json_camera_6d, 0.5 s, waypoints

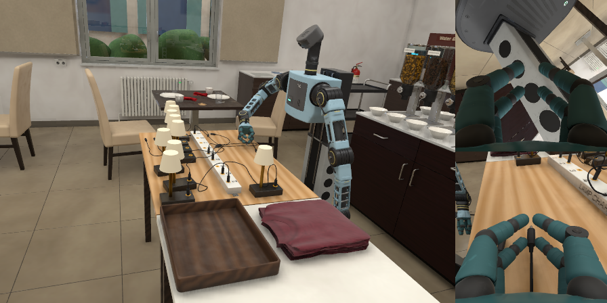R 111 -70 1882, 5 66 -75, -99 -4 -10, 3, tips 18 -10 131, 19 9 131, -19 12 132, -19 -13 132. L 517 378 1796, -16 31 94, -75 -66 9, 17, tips 19 17 131, 19 -17 131, -19 -16 131, -19 17 131. Base. Camera 1465, 7 -93 -36
{"right": {"position": [0.111, -0.070, 1.882], "rotation": [0.091, -0.749, -0.656, -0.995, -0.036, -0.096], "gripper": 0.003, "thumb": [0.018, -0.010, 0.131], "index": [0.019, 0.009, 0.131], "middle": [-0.019, 0.012, 0.132], "ring": [-0.019, -0.013, 0.132]}, "left": {"position": [0.517, 0.378, 1.796], "rotation": [-0.646, 0.684, -0.339, -0.746, -0.660, 0.089], "gripper": 0.017, "thumb": [0.019, 0.017, 0.131], "index": [0.019, -0.017, 0.131], "middle": [-0.019, -0.016, 0.131], "ring": [-0.019, 0.017, 0.131]}, "base": [0.000, 0.000, 0.000]}

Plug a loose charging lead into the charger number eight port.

{"right": {"position": [0.036, -0.121, 1.895], "rotation": [0.195, -0.496, -0.846, -0.972, 0.017, -0.235], "gripper": 0.004, "thumb": [0.018, -0.009, 0.131], "index": [0.019, 0.009, 0.131], "middle": [-0.019, 0.003, 0.128], "ring": [-0.019, -0.002, 0.128]}, "left": {"position": [0.516, 0.378, 1.796], "rotation": [-0.646, 0.684, -0.339, -0.746, -0.661, 0.089], "gripper": 0.018, "thumb": [0.019, 0.016, 0.131], "index": [0.019, -0.017, 0.131], "middle": [-0.019, -0.017, 0.131], "ring": [-0.019, 0.017, 0.131]}, "base": [0.000, 0.000, 0.000]}
